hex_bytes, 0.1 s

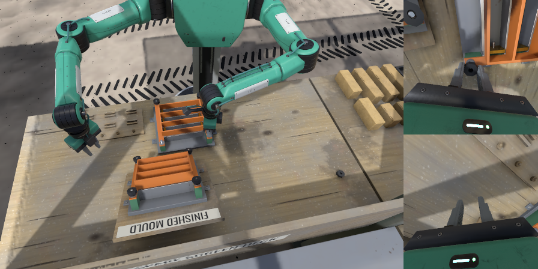R -404 836 465, 0 100 0, 56 0 83, 31. L 45 859 567, 1 100 -1, 9 1 100, 27. Base. Camera 953, 1 84 54, 100 -1 0

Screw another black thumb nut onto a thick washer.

800800800800800800B807FB7F882D80B7ED70DFFF800800800
